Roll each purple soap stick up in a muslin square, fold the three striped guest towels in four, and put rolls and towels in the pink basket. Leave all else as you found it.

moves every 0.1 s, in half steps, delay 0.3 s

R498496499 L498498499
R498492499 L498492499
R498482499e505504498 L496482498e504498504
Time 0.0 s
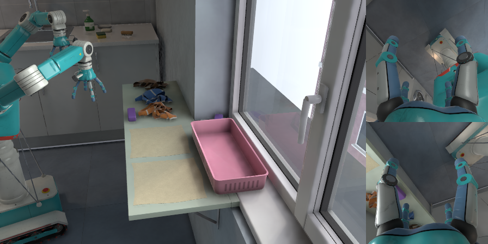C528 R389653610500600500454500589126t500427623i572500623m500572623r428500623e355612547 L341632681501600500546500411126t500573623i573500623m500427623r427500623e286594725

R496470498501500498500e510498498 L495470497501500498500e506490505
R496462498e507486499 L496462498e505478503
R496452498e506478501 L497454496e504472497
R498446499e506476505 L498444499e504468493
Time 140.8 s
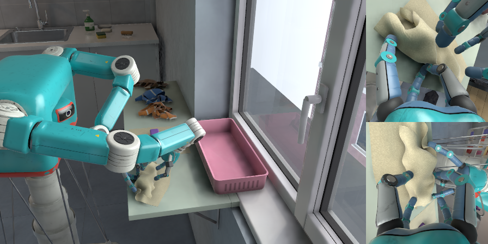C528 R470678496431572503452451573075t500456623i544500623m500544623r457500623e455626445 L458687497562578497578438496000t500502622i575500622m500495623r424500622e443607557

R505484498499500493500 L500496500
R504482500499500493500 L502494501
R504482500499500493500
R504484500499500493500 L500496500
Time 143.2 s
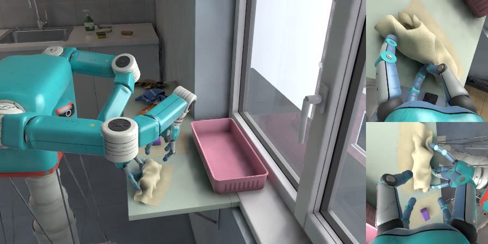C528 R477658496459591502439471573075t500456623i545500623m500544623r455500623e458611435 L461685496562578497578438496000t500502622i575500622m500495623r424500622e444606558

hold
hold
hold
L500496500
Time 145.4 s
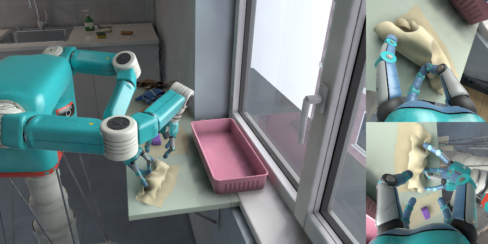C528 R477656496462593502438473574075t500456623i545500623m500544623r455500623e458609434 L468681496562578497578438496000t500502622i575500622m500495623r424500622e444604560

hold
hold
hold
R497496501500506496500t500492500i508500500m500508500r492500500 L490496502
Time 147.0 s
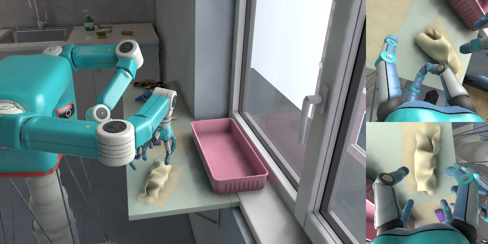C528 R477664496490599502445493583093t500447623i553500623m500553623r447500623e457609427 L457673512562578497578438496000t500502622i575500622m500495623r424500622e446596571

R496522500497500483500 L496480556483482521500t500500499i507500497m500502498r493500497e491488585
R496520500496500485500 L496482556483480521500i511500495r489500495
R494524499498500486500 L497484555486482520500i512500495r489500495
R496516500499500488500 L498486544487486516500i509500496r492500496
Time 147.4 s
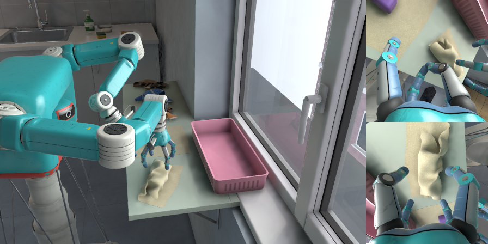C528 R478670496505600499445503583093t500447623i553500623m500553623r447500623e456610427 L455668526552585495585448511000t500505622i572500623m500495623r428500623e445590590

R497508501497500492500 L496490530492490512500i506500497r494500497
R497502501 L497492514i503500498
R498500499501500498500 L498496504499500502500i505500497r498500498
Lt500498499i503500497r499500499
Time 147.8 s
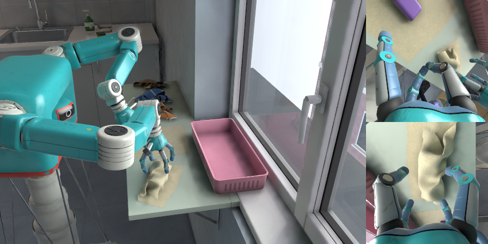C528 R477674496513599497445509583093t500447623i553500623m500553623r447500623e456612427 L454666536542590492589461524000t500505622i585500618m500495622r416500618e442590606

hold
Li502500498
R498502499
R498510499
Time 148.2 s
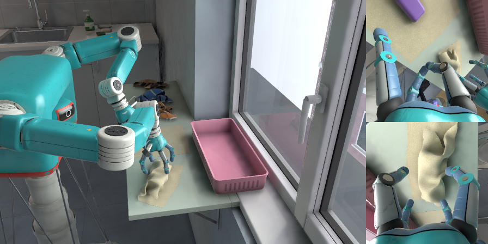C528 R477675496514599498446509583093t500447623i553500623m500553623r447500623e456612427 L454666536542591491589462525000t500505622i588500616m500495622r415500617e441590607

R497516501
R496520500
R496522500
R497522501 Lm500503499
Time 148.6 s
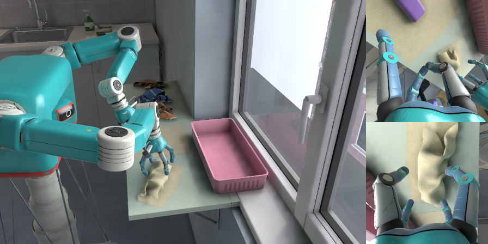C528 R477677496514599498445510583093t500447623i553500623m500553623r447500623e456613427 L454666536542591492589461525000t500505622i586500617m500495622r414500616e441590607

R497522501 Lt500497499
R496522500
R496516500 Lm500504498
R497510501
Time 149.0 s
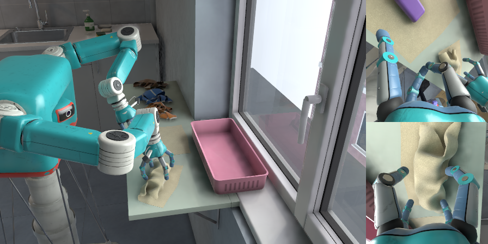C528 R476683496514599498446509583093t500447623i553500623m500553623r447500623e456617427 L454666536542591492589461525000t500505622i586500617m500495623r414500616e441590607

hold
hold
hold
hold
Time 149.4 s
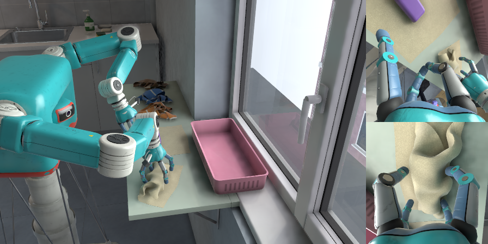C528 R476686496514599498445510583093t500447623i553500623m500553623r447500623e456618428 L454666536542591492589461525000t500505622i586500617m500494623r414500616e441590607

Rt500506500i495500500m500495500r505500500
hold
Ri495500500m500495500r505500500
Ri495500500m500495500r505500500
Ri495500500m500495500r505500500
Rt500496500i495500500m500495500r505500500
Ri495500500m500495500r505500500
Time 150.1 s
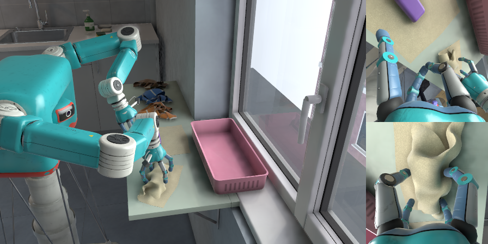C528 R476686496514599498445509583083t500452623i549500623m500549623r452500623e456618428 L454666536542591492589461525000t500505622i586500617m500494623r414500616e441590607

Ri495500500m500495500r505500500
Ri495500500m500495500r505500500
Ri495500500m500495500r505500500
Ri495500500m500495500r505500500
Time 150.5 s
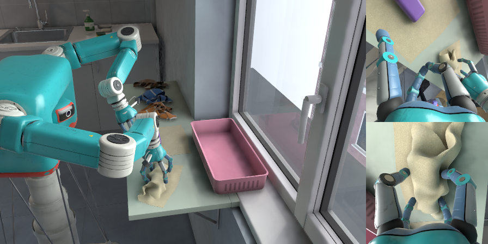C528 R476686496514599498445509583082t500449623i544500623m500544623r456500623e456618428 L454666536542591492589461525000t500505622i586500617m500494623r414500616e441590607

Ri495500500m500495500r505500500
Ri495500500m500495500r505500500
Ri495500500m500495500r505500500
Ri495500500m500495500r505500500
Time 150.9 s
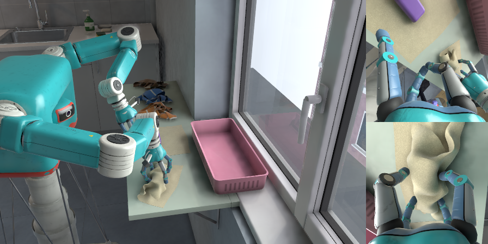C528 R476686496514599498445509583078t500449623i539500623m500540623r462500623e456618428 L454666536542591492589461525000t500505622i586500616m500494623r414500616e441590607

Ri495500500r506500500
Ri495500500m500494500
Ri495500500
Ri495500500r502500499
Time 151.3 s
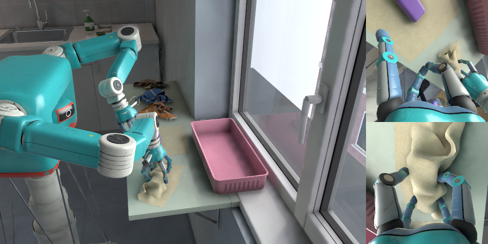C528 R476686496514599498445509583077t500449623i534500623m500539624r462500624e456618428 L454666536542591492589461525000t500505622i586500616m500494623r414500616e441590607

Ri494500500m500494499
Ri494500500m500493499
Ri494500500r502500499
Ri493500499r501500499
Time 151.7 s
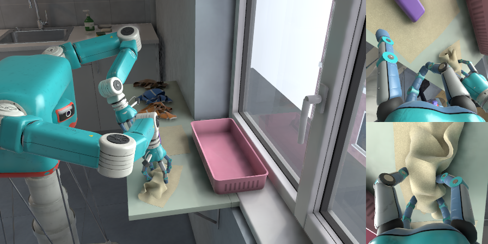C528 R476686496514599498446509583076t500449623i530500624m500538624r461500624e456618428 L454666536542591492589461525000t500505622i587500616m500494623r414500616e441590607

Ri493500499m500494499
Ri492500499r501500500
R499498502i497500499m500494500r501500500
Rr501500500
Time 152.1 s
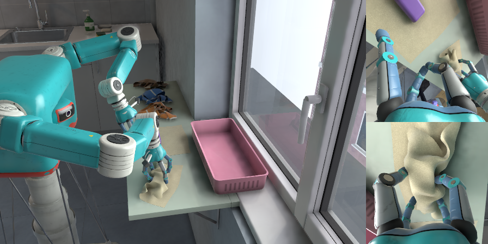C528 R476686496514599498446509583074t500448623i528500624m500535624r459500623e456618428 L454666536542591492589461525000t500505622i587500616m500494623r414500616e441590607

Rm500494500r501500500
Rm500493499r501500500
Rm500493499r500500499
Rm500493499
